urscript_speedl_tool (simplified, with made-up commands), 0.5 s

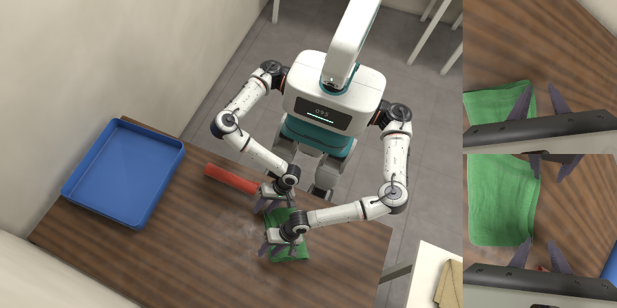R 98 1322 463, -37 91 -19, -92 -38 -5, 45. L 110 1324 290, -37 91 -19, -92 -38 -5, 45. Base. Camera 1371, -2 87 48, 100 2 0

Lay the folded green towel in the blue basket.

right: speedl(in_tool([0.000, 0.014, 0.004, -0.06, 0.01, -0.01]), a=5)
right: rq_move(165)
left: speedl(in_tool([0.000, 0.014, 0.004, -0.06, 0.01, -0.01]), a=5)
left: rq_move(166)
set_base([0.000, 0.000, 0.000])
